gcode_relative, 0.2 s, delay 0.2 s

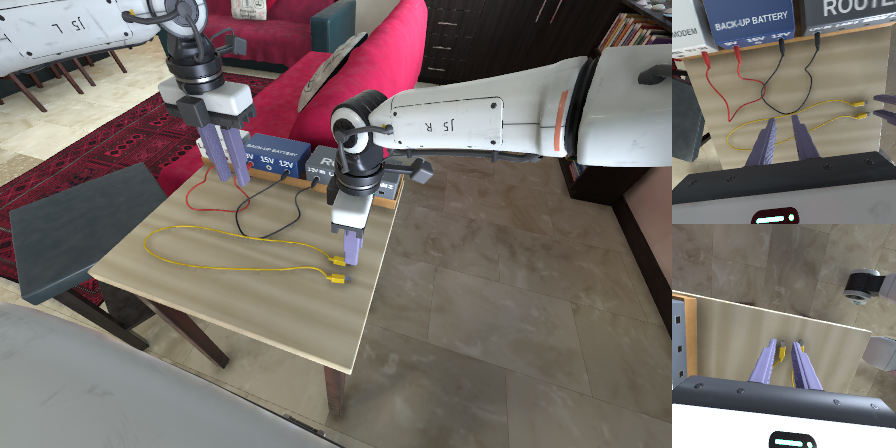R 447 112 56, 0 -1 -100, -100 -10 0, 29. L 460 360 153, 0 0 -100, 4 -100 0, 30. Base. Camera 143 29 482, 62 24 -75, 37 -93 0

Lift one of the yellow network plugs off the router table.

T1 G91 G1 X1.6 Y-1.3 Z-16.5 A0.0 B0.0 C0.5 S29.1
